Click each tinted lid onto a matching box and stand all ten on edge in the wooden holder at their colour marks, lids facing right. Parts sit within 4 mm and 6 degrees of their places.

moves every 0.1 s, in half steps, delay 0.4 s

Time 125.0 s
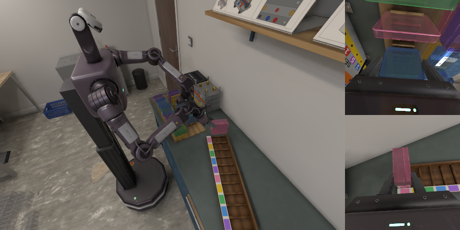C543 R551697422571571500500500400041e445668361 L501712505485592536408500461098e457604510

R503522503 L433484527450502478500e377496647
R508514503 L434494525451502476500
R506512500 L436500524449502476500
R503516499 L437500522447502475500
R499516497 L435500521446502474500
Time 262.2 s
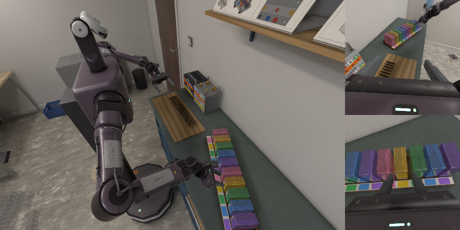C543 R541703338571570500501500400045e452609288 L474666492553541426419500442110e366602535

R470458496500500500540e500438517
R470460496500500500540
R480472497500500500540
R494490500500500500540
R500500500500500500540
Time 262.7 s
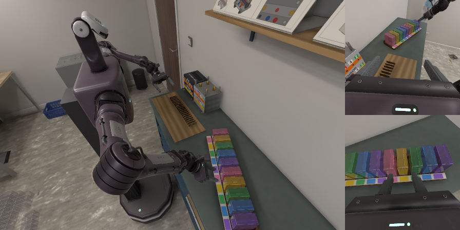C543 R534693339571570500500500400045e461582294 L474667492553541426419500442110e366601535

hold
hold
hold
hold
hold
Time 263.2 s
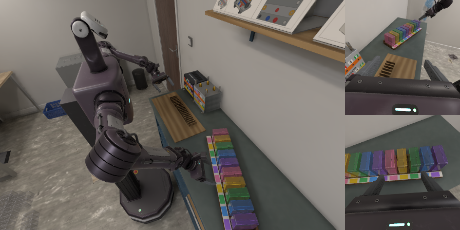C543 R531689339571570500500500400105e461577296 L474667492553541426419500442110e366601535

hold
hold
hold
R497500497
hold
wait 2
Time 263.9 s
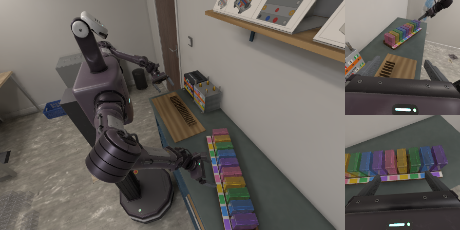C543 R531689339571570500500500400109e461577296 L474667492553541426419500442110e366601535

hold
hold
hold
hold
hold
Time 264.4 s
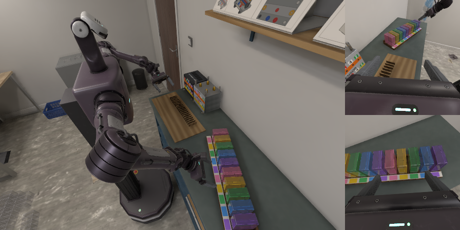C543 R531689338571570500500500400109e461577296 L474667492553541426419500442110e366601535

hold
hold
hold
hold
hold
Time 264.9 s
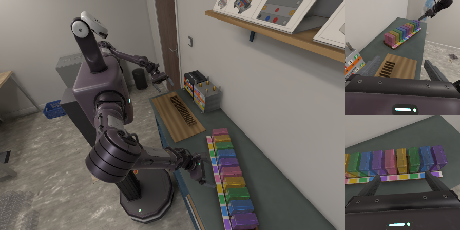C543 R531690338571570500500500400109e461577296 L474667492553541426419500442110e366601535

done
